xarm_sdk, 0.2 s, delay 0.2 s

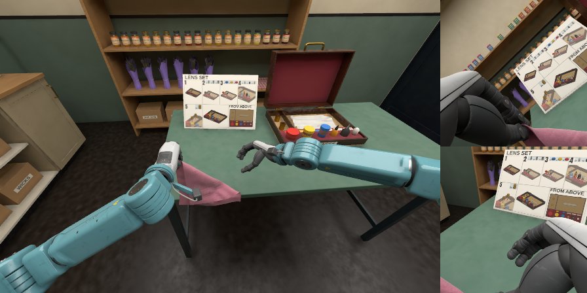R 536 -123 143, 0 66 -75, 100 1 1, 50, tips 15 15 124, 21 79 125, 4 80 125. L 509 95 206, 57 0 -82, -82 0 -57, 0, tips 16 -40 125, 23 -48 125, 5 -47 126. Base. Head -5 42. Camera 131 -7 594, 74 -6 -67, -9 -100 0
right.set_servo_cartesian([535.7, -123.3, 143.3, 179.3, -41.4, 90.9])
right.set_gripper_position(441)
right.move_thumb(15.0, 14.6, 124.5)
right.move_index(21.3, 79.3, 125.3)
right.move_middle(4.3, 79.5, 125.2)
left.set_servo_cartesian([508.7, 95.0, 206.0, -145.2, 0.0, -89.9])
left.set_gripper_position(0)
left.move_thumb(15.6, -40.5, 124.8)
left.move_index(23.2, -47.5, 124.8)
left.move_middle(4.8, -47.0, 125.7)
base.move(0.0, 0.0, 0.0)
head.move(-4.9, 42.0)

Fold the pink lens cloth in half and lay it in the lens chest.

right.set_servo_cartesian([530.6, -114.9, 143.0, 179.4, -47.9, 90.8])
right.set_gripper_position(443)
right.move_thumb(15.1, 14.4, 124.5)
right.move_index(21.3, 79.4, 125.2)
right.move_middle(4.3, 79.6, 125.2)
left.set_servo_cartesian([516.0, 90.5, 255.1, -152.9, 0.1, -89.9])
left.move_thumb(17.0, -60.7, 116.7)
left.move_index(19.7, -35.4, 119.7)
left.move_middle(4.7, -40.6, 122.3)
base.move(0.2, 0.1, 0.0)
head.move(-4.8, 42.0)
